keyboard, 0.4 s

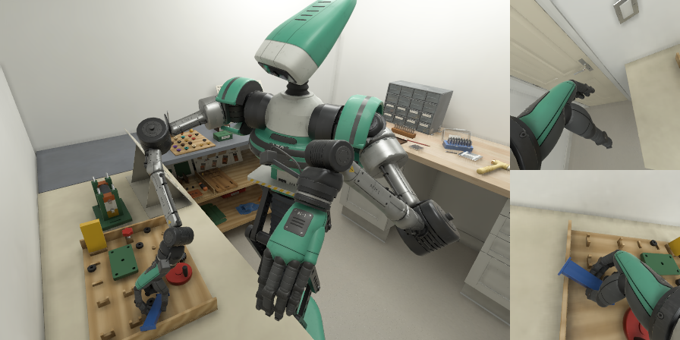R -267 731 521, 16 95 -27, -99 15 -7, 24, tips 15 25 124, 24 64 125, 7 64 125, -10 40 61, -21 40 55. L 51 397 341, 0 100 0, 55 0 84, 96, tips 15 12 123, 21 -106 124, 4 -106 125, -13 -107 122, -28 -104 102. Base. Camera 1631, 1 48 88, 100 -2 0

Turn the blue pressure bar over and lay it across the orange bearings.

R> r41 x15 ring 0 1 -1 little 0 1 -1
